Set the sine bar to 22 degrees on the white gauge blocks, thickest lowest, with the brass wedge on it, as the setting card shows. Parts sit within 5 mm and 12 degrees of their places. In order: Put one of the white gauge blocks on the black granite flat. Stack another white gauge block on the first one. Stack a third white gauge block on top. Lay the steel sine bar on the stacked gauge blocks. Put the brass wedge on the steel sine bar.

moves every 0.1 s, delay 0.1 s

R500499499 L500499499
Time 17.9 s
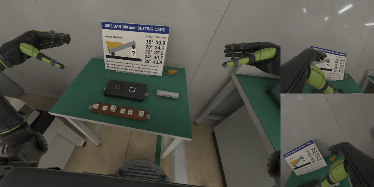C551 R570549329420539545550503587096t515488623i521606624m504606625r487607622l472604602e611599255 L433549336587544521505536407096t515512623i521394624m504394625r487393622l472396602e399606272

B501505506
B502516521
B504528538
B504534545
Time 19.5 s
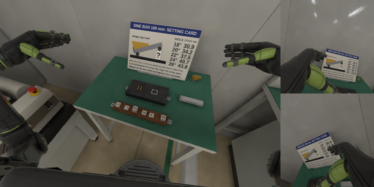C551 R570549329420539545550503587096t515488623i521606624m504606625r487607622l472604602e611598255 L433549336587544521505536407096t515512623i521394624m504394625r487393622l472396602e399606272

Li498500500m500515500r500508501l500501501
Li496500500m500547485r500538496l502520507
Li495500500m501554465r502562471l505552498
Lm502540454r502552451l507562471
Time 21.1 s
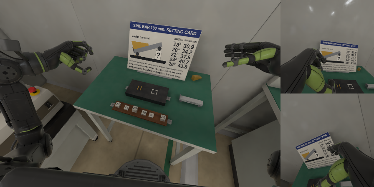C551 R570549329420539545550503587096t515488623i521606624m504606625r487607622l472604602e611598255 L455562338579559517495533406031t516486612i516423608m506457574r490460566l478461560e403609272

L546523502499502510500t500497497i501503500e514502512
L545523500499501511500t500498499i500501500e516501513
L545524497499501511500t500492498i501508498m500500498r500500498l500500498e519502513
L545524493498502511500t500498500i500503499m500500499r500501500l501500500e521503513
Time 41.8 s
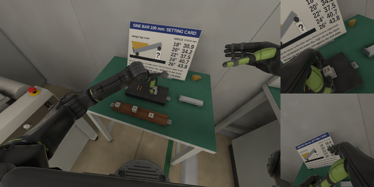C551 R570549329419539545550503587096t515488623i521606624m504606625r487605622l472604602e610598255 L518618354523597491469499405022t516479607i517427607m506457573r490459562l478460556e431592305

Ri502500500r502438457l507439486 Lr500500502
Rr502460447l506448460 Ll501500502
Rl504475456 Lr500501501
Rr501499488l500497475 Lr500501501
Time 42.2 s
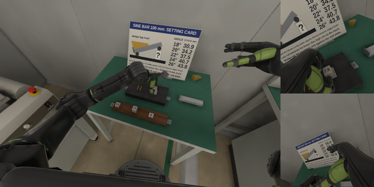C551 R570549329419539545550503587096t515488623i523606624m506606625r489540575l479539578e610598255 L518618354523597491469499405022t516479607i517427607m506457574r490459565l478460559e431592305

Rr500500498l501500492 Lr500501501l500501501
R498500499500500499500t500505501i500493501m500494500r500500497l500500495 L499497499
R498507500499500496500t500512501i500485501m500488500 L498487499
R498514502498499492500t500513501i501486501m500488500 L496475501
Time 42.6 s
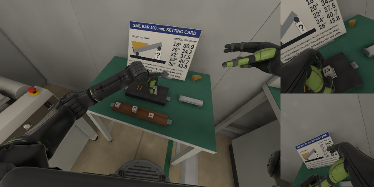C551 R570549329420540545550503587096t515491624i523600625m506603625r490540567l479539561e610598255 L518618353523597491469499405022t516479607i517427607m506457574r490460566l478461560e431592305

R498522503498498488500t500513500i501489500m500488500 L487467506
R498527504497498485500t500512500i500489500m500488500 L477465511
R497530505496499484500t500513500i500489500m500488500 L467467516
R496531505496499483500t500513500i500489500m500488500 L462470519
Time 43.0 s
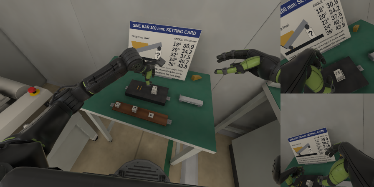C551 R569560331428556541548497588062t515508624i524583626m506586625r490540566l478539560e612598252 L511604357523597491469499405022t516479607i517427607m506457574r490460566l478461560e428586308

R496532505497498483500t500504500i500498500m500498500 L459473521500500501500
R497532505497498483500t501517497i499491498m500492498r500500498l501501498 L459475521
R498533505496498482500t500502500i500497500m501495500r501500500l501500500 L459475521
R497532505496498482500t500499500i500499500m501498500r500500501 L459475521e480482499
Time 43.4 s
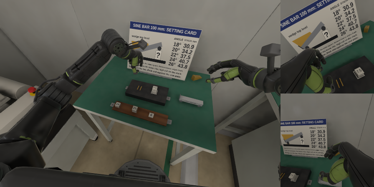C551 R569576334444574536544490589038t516523623i523573625m506576624r490540565l479539559e613598249 L494593366522597491469498405022t516479607i517427607m506457574r490460566l478461560e419579308

R497532505496499483500t501512498i500493499m500493499r500500499l500500499 L458475521
R496532505497499483500t500499500i500501500m500499500r499500500l500501500 L458476521
R496533505497498483500 L458476521
R496534505496498483500m500503501r500500501l500500501 L459476521500501500500
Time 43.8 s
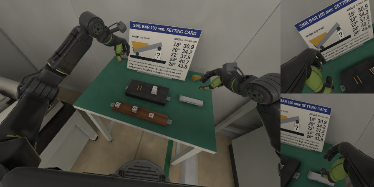C551 R569591336464588530539484591032t516525623i524572625m506572625r490540565l479539559e614598248 L476583376523597491469498405022t516479607i517427607m506457574r490460566l478461560e412572308

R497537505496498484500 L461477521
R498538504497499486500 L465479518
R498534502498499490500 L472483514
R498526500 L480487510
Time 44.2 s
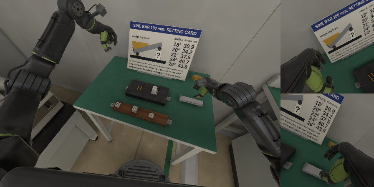C551 R569608338484596525533482593040t515520624i524574625m506574625r490540566l478539560e612600249 L460573384523597490468498405022t516479607i517427607m506457574r490460566l478461560e409565308

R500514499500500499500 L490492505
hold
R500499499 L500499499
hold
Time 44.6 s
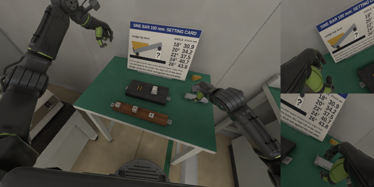C551 R569613338486596524532481593040t515520624i524574625m506574625r490540566l478539560e611602247 L456571387523597491468498405022t516479607i517427607m506457574r490460566l478461560e409562309

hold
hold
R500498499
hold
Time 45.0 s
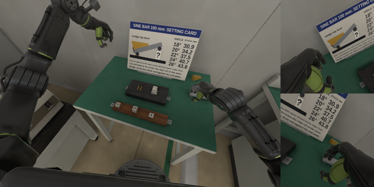C551 R569613338486596524532481593040t515520624i524574625m506574625r490540566l478539560e611602247 L456571387523597491469498405022t516479607i517427607m506457574r490460566l478461560e409562309

R500498499
hold
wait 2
R510500504
R521501510500499499500
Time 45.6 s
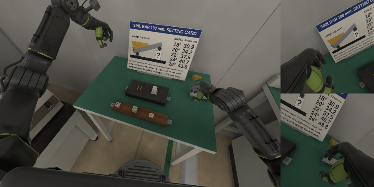C551 R569613339486596524532481593040t515520624i524574625m506574625r490540566l478539560e611602247 L456571387523597491469498405022t516479607i517427607m506457574r490460566l478461560e409562309

R530502515
R534503517501498500500
R531503515
R523503511
